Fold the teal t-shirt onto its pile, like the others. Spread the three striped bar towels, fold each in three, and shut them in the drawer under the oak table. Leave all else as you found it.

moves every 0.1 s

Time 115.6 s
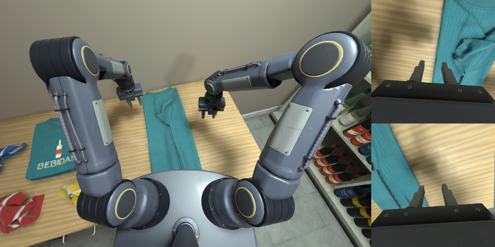C560 R527657351500600500600500501040e566545308 L433662373500600500596500528040e439550316 E500560

L518499502500504500500 B505498521
L517499502500504500500 B505499520
L516499502501504500500 B505498519
L516499503501504500500 B505498519
L516499502500503500500 B505498519
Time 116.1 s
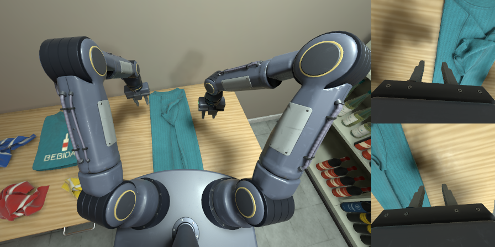C560 R527657351500600500600500501040e566545308 L442662375500600500598500520040e442550317 E500560

L515500501500503500500 B505499518
L514500501500503500500 B504499518
L514499501500504500500 B504499517
L515498501500504500500 B504499516
L514499500500503500500 B504499516
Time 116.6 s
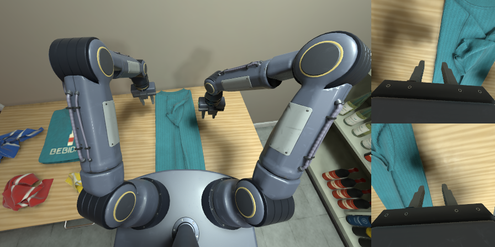C560 R527657351500600500600500501040e566545308 L449662376500600500599500515040e446551318 E500560

L513500500500503500500 B504498516
L512500500500503500500 B504498515
L512499500500503500500 B504499514
L511499499500502500500 B504499513
L510499499500502499500 B503499513
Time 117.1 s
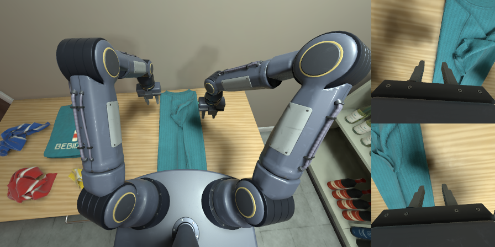C560 R527657351500600500600500501040e566545308 L455662376500600500600500510040e449551318 E500560

L511499499500502499500 B503499513
L511499499501503500500 B503499512
L510499500 B503499511
L509500500500502500500 B503499510
L508499499500502500500 B503499510
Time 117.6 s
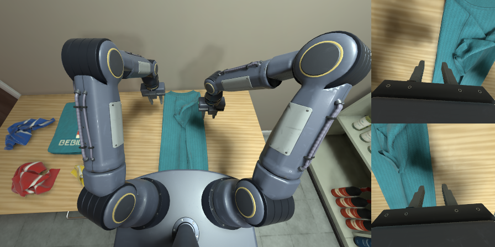C560 R527657351500600500600500501040e566545309 L460662377500600500600500506040e451551318 E500560

L508499499500502500500 B502499510
L508499499500502500500 B502499509
L507499498 B502500508
L506500499500501500500 B502500507
L505500499500501500500 B502500507
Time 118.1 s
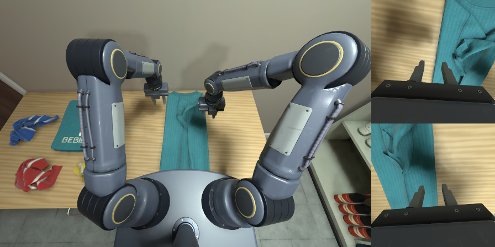C560 R527657351500600500600500501040e566545309 L464662377500600500600500503040e453552318 E500560

L505499499500502500500 B502499507
L505499498 B501499506
L504499499 B501499505
L503499499500501500500 B501500504
L503499499 B501500504
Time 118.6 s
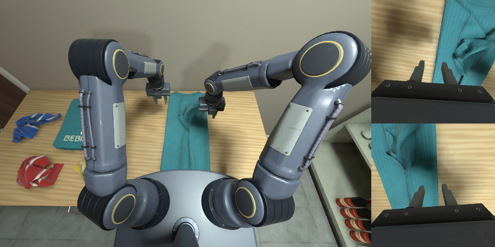C560 R527657351500600500600500501040e566545309 L466662377500600500600500501040e454552318 E500560

hold
B501500502
L501499499
hold
L501500499
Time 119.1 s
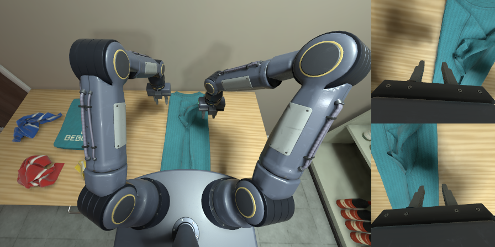C560 R527657351500600500600500501040e566545309 L467662376500600500600500501040e454552318 E500560

hold
hold
hold
R500502506501500500500 L501502503501500500500
R500506514502500500500 L503504508502500500500
R500510523503500500500 L504508514503500500500
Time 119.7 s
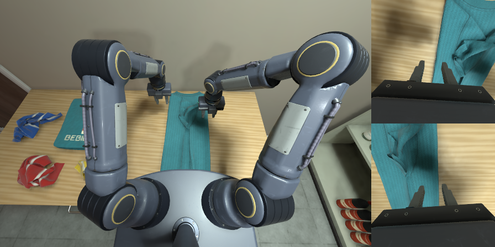C560 R527658354500600501600500501040e565546311 L467663378500600501600500501040e455553319 E500560

R500513530504501500500 L506510519504500500500
R500515536505501500500 L507512523505501500500
R500516541506501500500 L508513525506501500500
R501517543506500500500 L508514526506501500500
R500517542506500500500 L508514525506500500500
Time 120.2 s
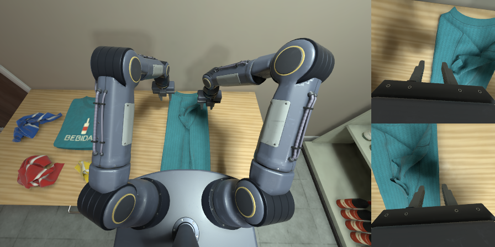C560 R527666373500600509600500500040e562555320 L471670390500600509600500500040e458561325 E500560

R500517542507501500500 L508514525506500500500
R500517541507501500500 L507513525507500500500
R500517541506500500500 L507513526507501500500
R500517542506500500500 L508513526506501500500
R500517542506501500500e495534518 L508514526506501500500
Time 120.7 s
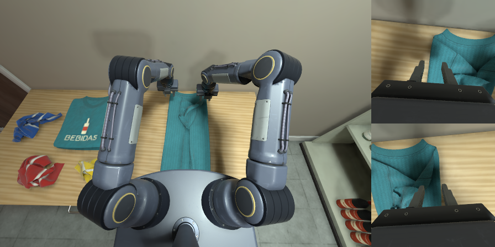C560 R527676395500598519600500499040e557569330 L475677404500598520600500499040e462572331 E500560

R501516542507501500500 L508514525506500500500
R501515538506500500500 L507512523506500500500
R500513533505500500500 L507510521505500500500
R499510527504500500500 L505508517504501500500
R500507519504501500500 L503506512503501500500
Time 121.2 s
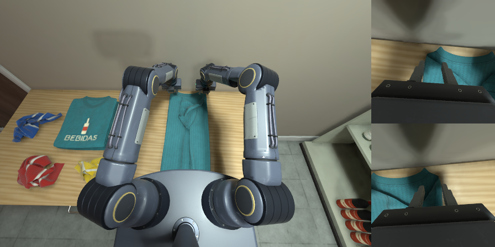C560 R527683413501596528600500498040e554584336 L479684415500596528600500498040e465583334 E500560

R500503510 L501502505
R500500503501500500500
hold
R500499498 L500499499
R500500498
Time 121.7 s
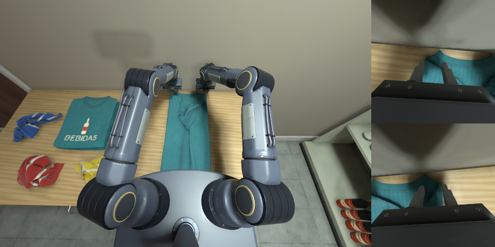C560 R527684416501596529600500498040e553587337 L479684417500596529600500498040e465585335 E500560

R500502498 L500502499
R499505498499500499497 L500505498
R499510498 L499510498499500500500
R499512498498500498500 L499512497498500501497
R500514497498500498500 L500514497497500501500
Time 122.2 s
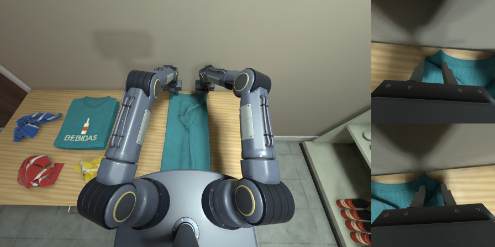C560 R527688416502596528600498498037e552590338 L479688417500596528600501498040e465588336 E500560

R499513497498500498500 L501513497498500501500
R500512497498500498500 L500511497498500501500
R500508498 L499508498
hold
hold
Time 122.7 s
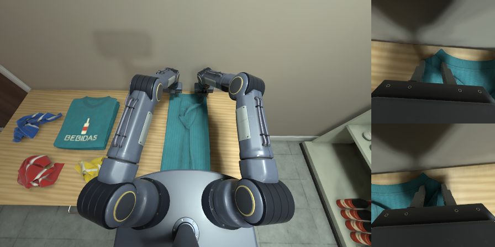C560 R527693415504597525600496498037e550594339 L479693416498597525600502498037e466593337 E500560

R500502499499500500497
R500502499499500500509
R500502498500500499490
hold
hold
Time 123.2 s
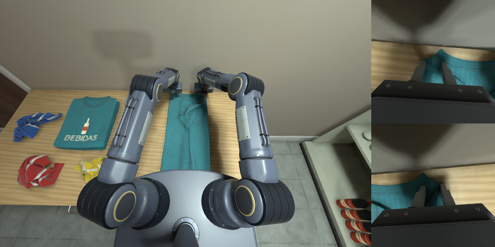C560 R527693416505597525600495498036e549594339 L479693416498597525600502498037e466593337 E500560

hold
R500502499500500500504
hold
hold
hold
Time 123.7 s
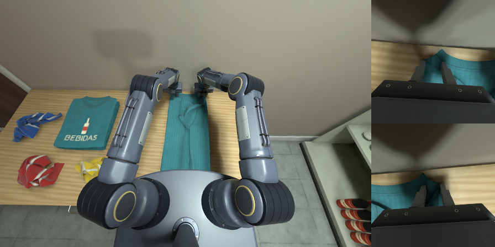C560 R527693416505597525600496498037e549594339 L479693416498597525600502498037e466593337 E500560

hold
R500502498500500500495 L500501498500500500495
hold
hold
hold
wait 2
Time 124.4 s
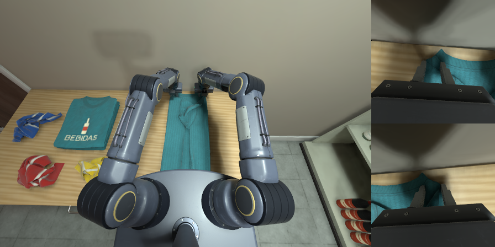C560 R527693416504597525600496498037e550594339 L479693416498597525600502498032e466593337 E500560

hold
hold
hold
hold
R500501498500500499495 L500501499499500500495
R499501498
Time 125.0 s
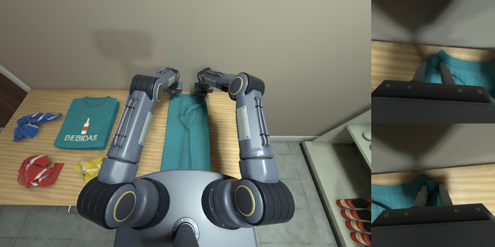C560 R527693416504597525600496498027e550594339 L479693416498597525600502498032e466593337 E500560

R499502498500500500495 L501501498500500499490
hold
R499501498499500500495 L502501498500500500490
L502502499500500500495
R498501499500500499495 L502501499500500500490
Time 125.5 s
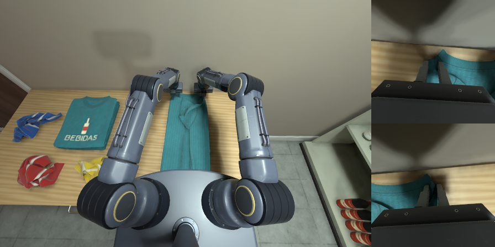C560 R526693415504597525600496498017e549595339 L480693416498597525600502498022e466593337 E500560

hold
R498501499500500500493 L502501498500500500490
R498501499500500500494
R498502498 L502501498500500500494
L502502499500500500494
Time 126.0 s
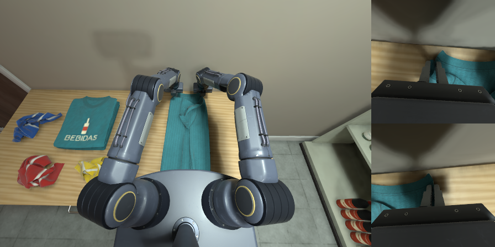C560 R526693416505597525600495498005e548595339 L480693416498597525600503498013e467593337 E500560

R497502498 L502501499500500499494
R497502499 L502501498
L502502498500500500495
hold
hold
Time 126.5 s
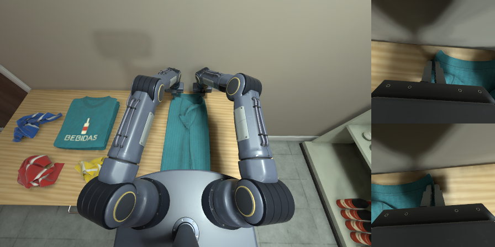C560 R525693416505597525600495498006e548595339 L481693416498597525600503498006e467594337 E500560

hold
hold
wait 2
R499496497500500501500 L500496497500499499490
R499489495501500501500 L500489496
R499480494502500502500 L500480494501500499500
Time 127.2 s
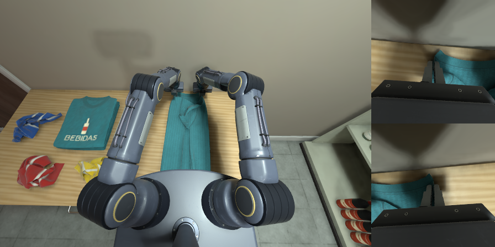C560 R525691414504597525600496498005e548592338 L481690415499597525600502498004e467591336 E500560

R500473492503500502500 L500474492502500499500
R500470490503500502500 L499470490503500499500
R500469488503500502500 L499468488503500499500
R500469486503500502500 L498469486504500499500
R501469485505500501500 L498470485505500500500
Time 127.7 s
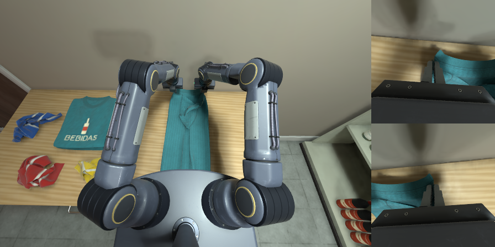C560 R525676409501595531600500498005e553576334 L481675410501595531600500498004e466574331 E500560

R500470484506500500500e506468484 L498471483506500500500
R500472482507500500500 L499472482507500500500
R500472480507500500500 L499472480507499500500
R500473478507500500500 L499473478507499500500
R499474477507500500500 L499473477507500500500
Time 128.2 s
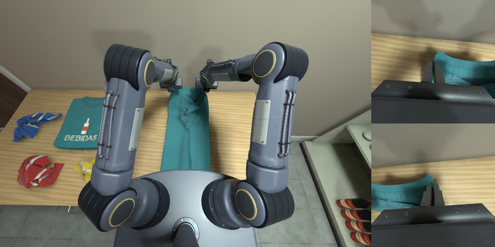C560 R525661400501590543600500498005e553558324 L480661400501590543600500498004e468557320 E500560

R499475475507500500500 L499475476507500500500
R499476474507500500500 L499476474507500500500
R499477472507500499500 L499477472506500500500
R499480473506500499500 L499480472506500500500
R498482474505500500500 L499482474506500500500
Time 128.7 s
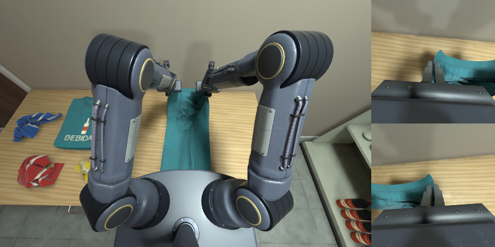C560 R524650387501585553600500498005e546543309 L480650387501585553600500498004e471543305 E500560

R499487479504500500500 L499487479505500500500
R500491484503500500500 L499491485
R500495491 L499496491501499500500
hold
L500499499
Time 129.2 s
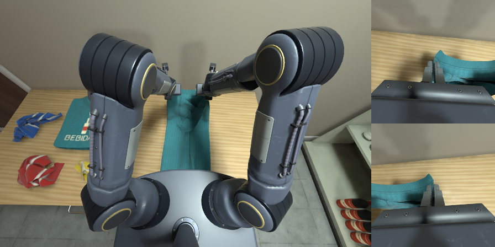C560 R524647382501583556600501498005e541537302 L480647382501583556600500498004e473539298 E500560

hold
hold
hold
R499500499 L499500499
R498500499
hold
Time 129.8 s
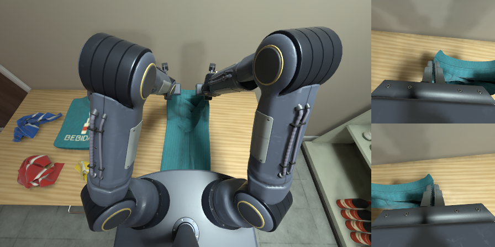C560 R524647381501583556600500498005e541538302 L480647382501583556600500498004e473539298 E500560

hold
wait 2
B498500500
B491500500
R500499498 B481501500
R500498496501500499500 L499498496501500500500 B469502500
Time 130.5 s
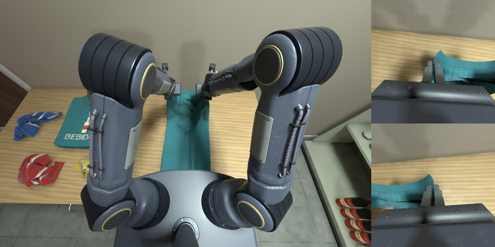C560 R524647381501583556600500498005e541537300 L479647382501583556600500498004e473539296 E500560

L499498496 B459502500
L499499498 B449502500
B443503501
B436503501
B432503500
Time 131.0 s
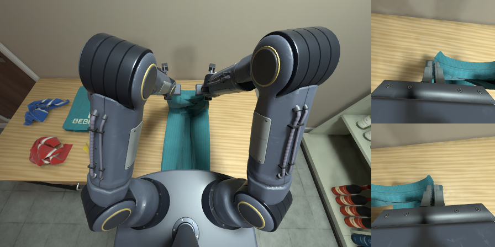C560 R524647381501582557600500498005e540537301 L480647382501582557600500498004e474539297 E500560

B429503500
B427504500
B430504501
B433503500
B438503500
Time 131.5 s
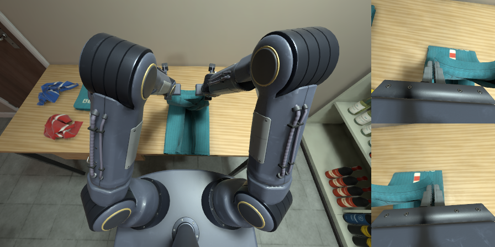C560 R524647381501582557600500498005e540538302 L480647382501582557600500498004e474539298 E500560

B445503500
B453502500
B462501500
B473501500
B484501501
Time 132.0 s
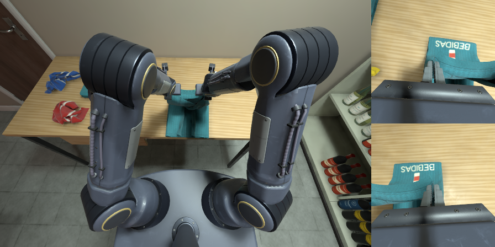C560 R524647382501582557600500498005e540538303 L479647383501582557600500498004e473539299 E500560

hold
hold
hold
hold
hold
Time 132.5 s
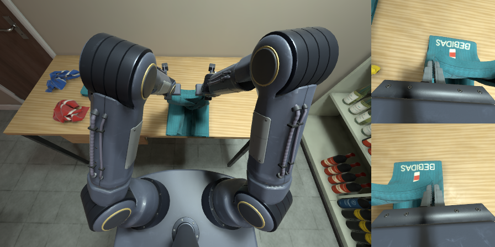C560 R524647381501582557600500498005e540538301 L479647382501583557600500498004e473539297 E500560

hold
hold
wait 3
R500499499 L500499499
R500499501 L500499501 B499500500
R500499502 L500499503 B497500500
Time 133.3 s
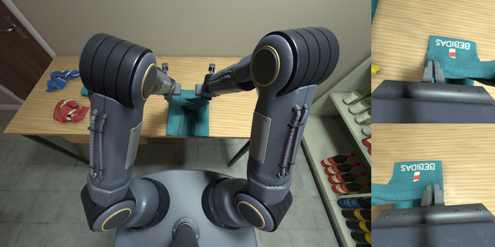C560 R524647382501582557600500498005e540538302 L480647382501582557600500498004e473539298 E500560

R500499504 L500499504 B494500500
R500499505 L500499505 B493500500
R501499507 L500499507 B491501500
R500500509 L500499510 B490501500
R500500511 L500499511 B488500500
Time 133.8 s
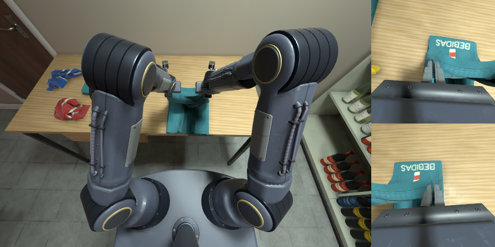C560 R524647385501582557600500498005e542539304 L480647386501582557600500498004e473541300 E500560

R500499512 L500499511 B487500500
R501499513 L501499512 B485500500
R500499514 L501499514 B484501500
R500499514 L500499514 B484501500
R501499516 L500499516 B483501500
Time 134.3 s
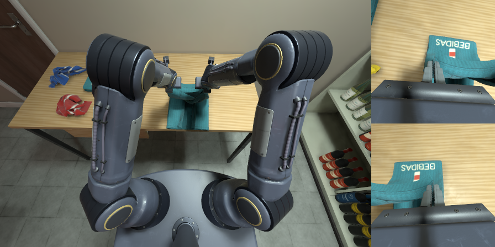C560 R524647393501582557600500498005e545542309 L480647393501583556600500498004e471543305 E500560

R500499516 L500499516 B483500500
R501499516 L501499516 B483500500
R501499515 L500499516 B483501500
R501500516 L500500516 B483501500
R500499515 L500499515 B483501500
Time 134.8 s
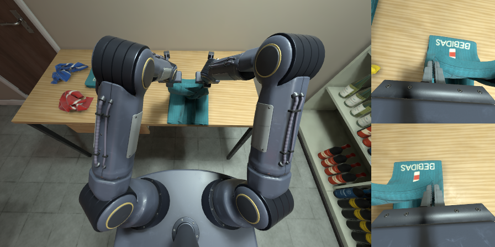C560 R525647401501583556600500498005e548547314 L480647402501583556600500498004e470547310 E500560

R500498514 L501498514 B484500499
R501499513 L500499513 B485500499
R500499513 L500500512 B486500500
R500499511 L500499511 B487501500
R500499509 L500498510 B489501500
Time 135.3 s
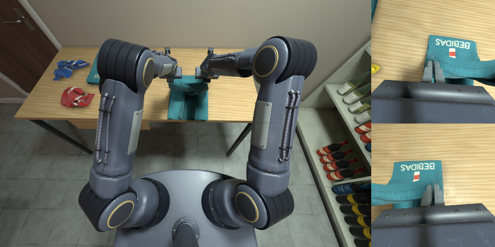C560 R525647409501583556600500498005e549551318 L480647409501583557600500498004e469551314 E500560

R500499508 L500499509 B490500500
R500499507 L500500506 B492500500
R500499505 L500499505 B494500500
R500499503 L500498503 B496500500
L499499502 B497500500
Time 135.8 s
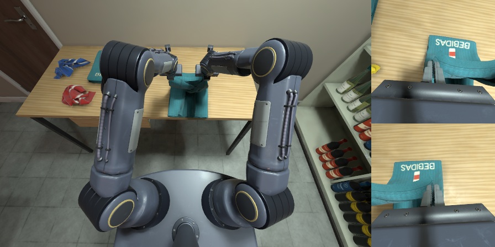C560 R525647412501582557600500498005e550553320 L481647413501582557600500498004e468553317 E500560

R500499500
R500498499
hold
hold
hold
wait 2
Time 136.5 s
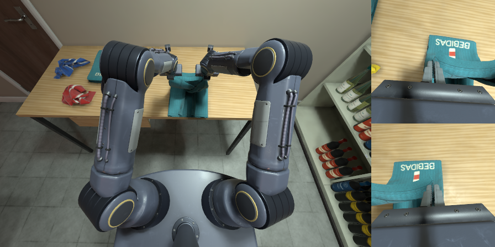C560 R525647412501582557600500498005e550553320 L480647413501582557600500498004e468553316 E500560

hold
hold
Le510503499
Le517504497
Le519505497
Le519506497
